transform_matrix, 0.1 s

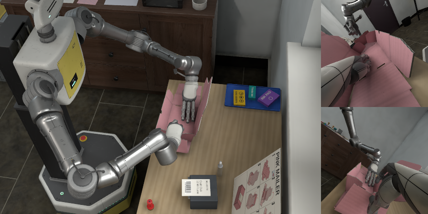R 578 -113 834, 2 46 -89, 8 89 46, 24, tips 15 23 123, 17 80 124, 6 47 80, -11 44 72. L 597 145 712, 3 -14 -99, -5 99 -14, 36, tips 32 -109 95, 29 -155 104, 5 -166 109, -19 -157 105. Base. Camera 806 -1146 2259, -17 63 -76, 98 19 -6
right matrix: -0.996 0.083 0.023 0.578 0.085 0.885 0.457 -0.113 0.018 0.457 -0.889 0.834; gripper: 0.024; thumb: 0.015 0.023 0.123; index: 0.017 0.080 0.124; middle: 0.006 0.047 0.080; ring: -0.011 0.044 0.072
left matrix: -0.998 -0.049 0.033 0.597 -0.053 0.988 -0.142 0.145 -0.025 -0.144 -0.989 0.712; gripper: 0.036; thumb: 0.032 -0.109 0.095; index: 0.029 -0.155 0.104; middle: 0.005 -0.166 0.109; ring: -0.019 -0.157 0.105
base: 0.000 0.000 0.000

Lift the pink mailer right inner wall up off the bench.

right matrix: -0.996 0.084 0.022 0.580 0.085 0.897 0.434 -0.084 0.017 0.434 -0.901 0.853; gripper: 0.025; index: 0.016 0.080 0.124
left matrix: -0.999 -0.052 0.011 0.594 -0.052 0.997 -0.064 0.149 -0.008 -0.064 -0.998 0.699; gripper: 0.021; thumb: 0.031 -0.105 0.100; middle: 0.005 -0.137 0.132
base: 0.000 0.000 0.001
